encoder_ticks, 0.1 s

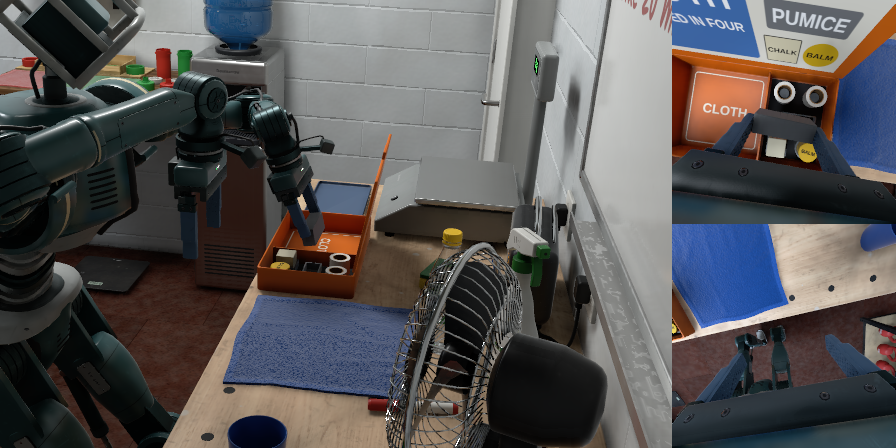R joints 135 55 -107 117 -58 97 -120, 351 -225 1122, 0 0 -100, 0 -100 0, 110. L joints 84 47 -75 122 70 -97 67, 449 172 996, 37 4 -93, -7 -99 -7, 79. Torso joints 375. Base. Camera 685 -1337 1612, -11 92 -38, 99 14 4
3587,2678,830,3385,1384,3154,686,110,3004,2582,1191,3437,2845,946,2805,79,375,0,0,2048

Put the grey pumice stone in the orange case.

3580,2682,825,3394,1375,3145,688,110,2995,2539,1167,3431,2812,939,2881,73,382,0,0,2048
